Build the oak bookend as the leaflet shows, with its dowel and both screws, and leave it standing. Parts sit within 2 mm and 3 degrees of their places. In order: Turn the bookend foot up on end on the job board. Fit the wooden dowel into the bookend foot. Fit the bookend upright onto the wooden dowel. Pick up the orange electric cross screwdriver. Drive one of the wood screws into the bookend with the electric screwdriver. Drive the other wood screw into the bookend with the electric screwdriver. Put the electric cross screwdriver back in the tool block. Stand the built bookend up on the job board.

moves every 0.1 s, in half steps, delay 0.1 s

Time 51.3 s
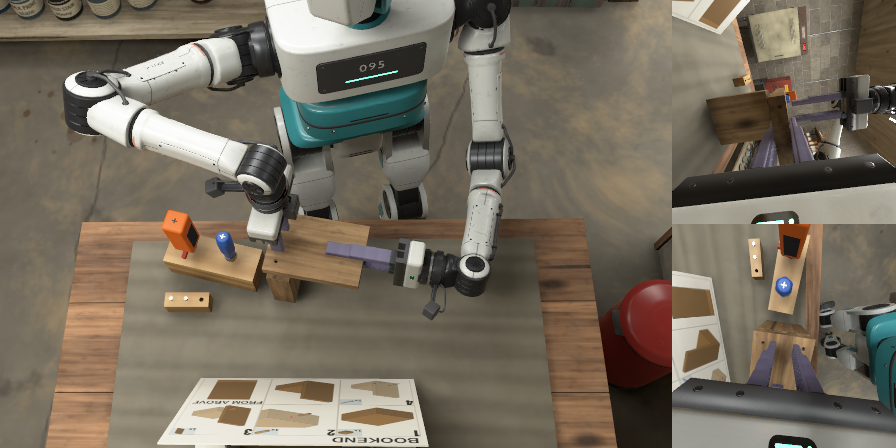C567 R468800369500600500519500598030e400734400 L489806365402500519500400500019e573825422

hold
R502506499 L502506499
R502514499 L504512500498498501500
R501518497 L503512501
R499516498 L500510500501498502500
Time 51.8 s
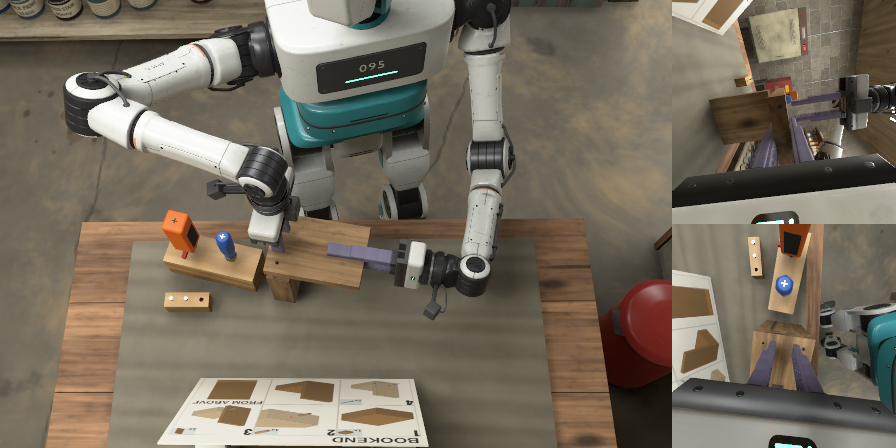C567 R468802368500600500519500598030e400734400 L490808365402501518499400501019e573826423

R500516500 L500508500
R502518499 L500508500
R501518497
R501516497
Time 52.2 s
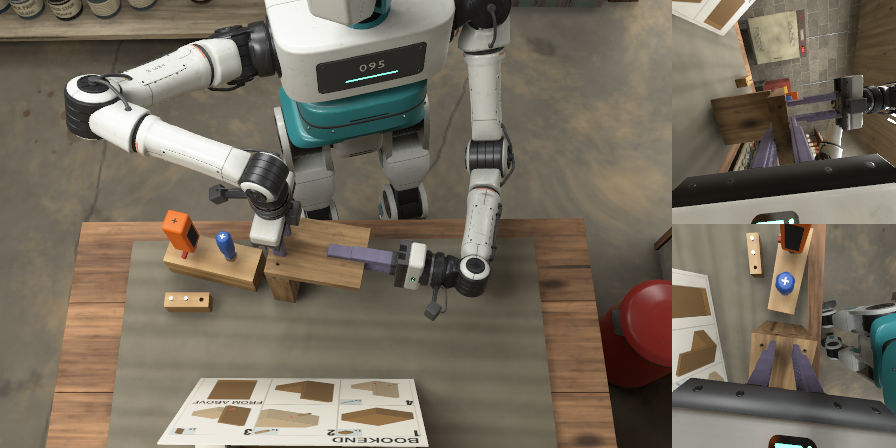C567 R469806368500600500519500598030e400735399 L490809364402499518501400500019e572827424

hold
hold
R499514498 L500502500
R499518498
R499520498 L500502500
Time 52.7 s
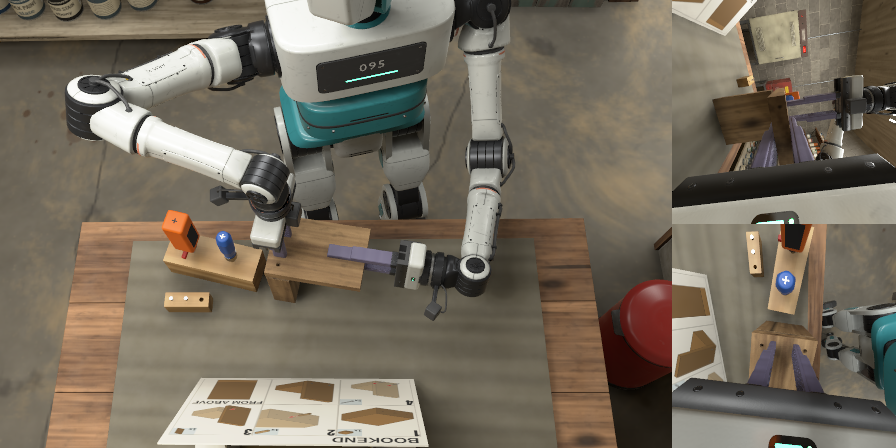C567 R469807368500600500519500598030e400735399 L490810365402500518500400500019e573827424

R499522498 L500502500
R499524498 L500502500
R499526498 L500502500
R499530498 L500502500
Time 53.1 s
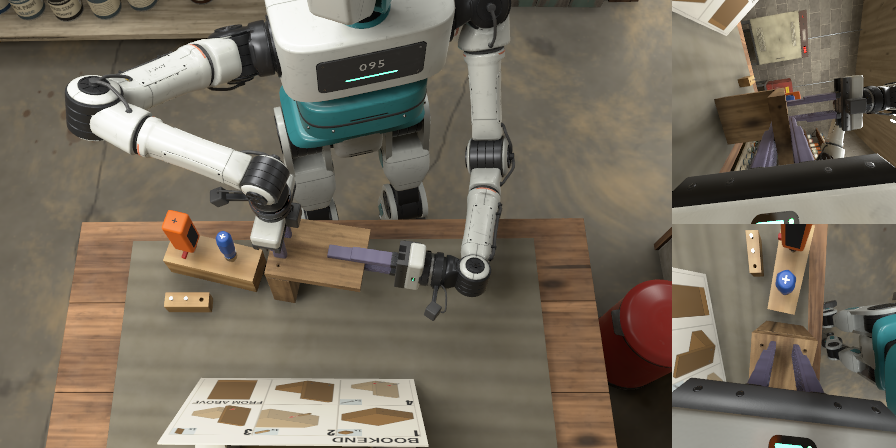C567 R469808368500600500519500598030e400736399 L490810365402500517500400500019e573827424

R499532498 L500502500
R499534498 L500502500
R499538498 L500502500
R499540498
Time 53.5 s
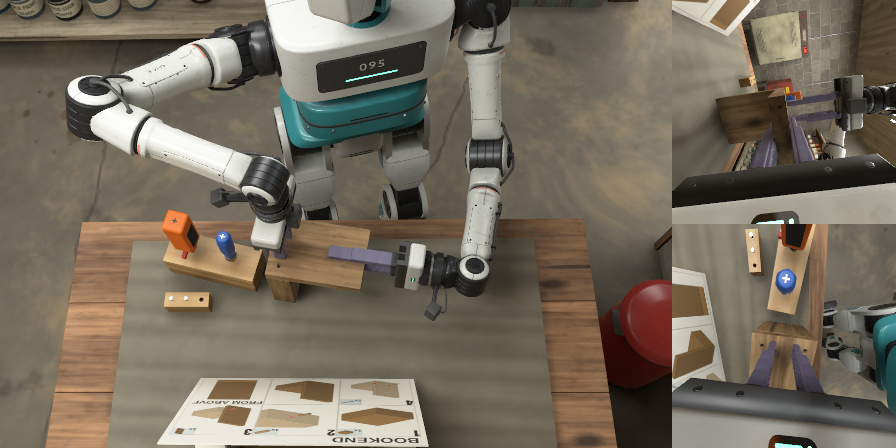C567 R469809368500600500519500598030e400736398 L490811365401500517500400500019e573827424

R499540498 L499500498
R499540498
hold
hold
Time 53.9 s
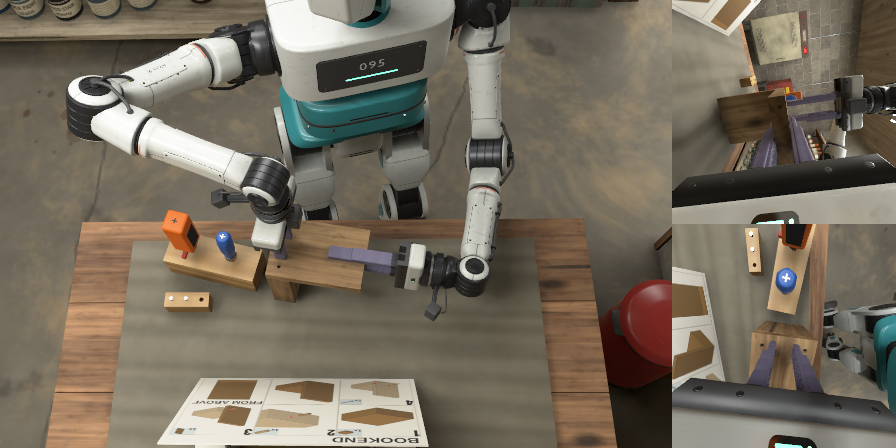C567 R469809368500600500519500598030e400736398 L490812365401500517500400500019e573827425

hold
hold
R499516498e499508496
R498492501500500500540e496502501
R491458506500492500540e492492512
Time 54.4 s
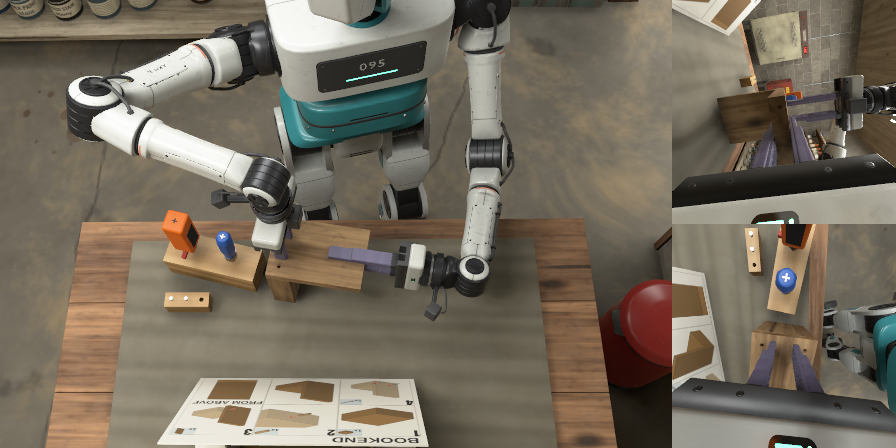C567 R469809368500600500519500598030e400736398 L490812365401500517500400500019e573828425

R482428516500482500540e484486524
R463436532500464500536e466500533
R446456543500448500500e450520541
R436468545500440500500e446532543
